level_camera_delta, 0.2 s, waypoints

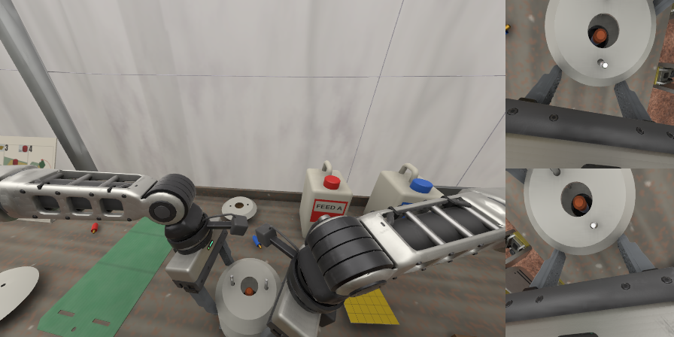R 46 362 142, -24 96 14, 50 0 87, 76. L -65 363 189, 28 96 -7, -25 0 -97, 77. Base. Camera 458, 0 48 88, 100 0 0

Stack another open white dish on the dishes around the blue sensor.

R495520503501499502499 L505521497500501498498 B500500500
